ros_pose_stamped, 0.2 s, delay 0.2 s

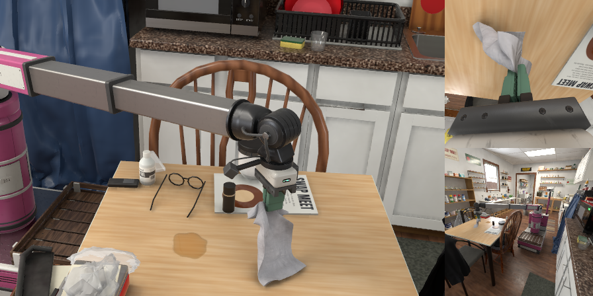R 1035 -612 891, 1 1 -100, -55 84 0, 2. Camera 1086 -1605 1533, -15 88 -46, 98 18 3
pose: {position: {x: 1.0349, y: -0.6122, z: 0.8908}, orientation: {x: -0.286, y: 0.958, z: 0.001, w: 0.005}}
gripper: {position: 0.0023}

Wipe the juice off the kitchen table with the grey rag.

pose: {position: {x: 1.0184, y: -0.6183, z: 0.8919}, orientation: {x: -0.431, y: 0.902, z: 0.002, w: 0.005}}
gripper: {position: 0.0000}
